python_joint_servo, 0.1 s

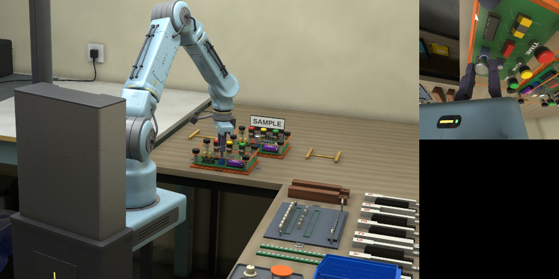R joints -16 42 -21 104 11 45 16, 566 12 79, -2 -1 -100, 72 69 -2, 24. Torso joints 578. Base. Camera -1336 -1071 775, 82 49 -30, 52 -85 4
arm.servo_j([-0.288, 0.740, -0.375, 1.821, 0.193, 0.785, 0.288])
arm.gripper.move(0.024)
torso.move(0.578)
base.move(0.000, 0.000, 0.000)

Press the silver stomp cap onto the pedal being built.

arm.servo_j([-0.278, 0.741, -0.365, 1.826, 0.210, 0.765, 0.281])
arm.gripper.move(0.000)
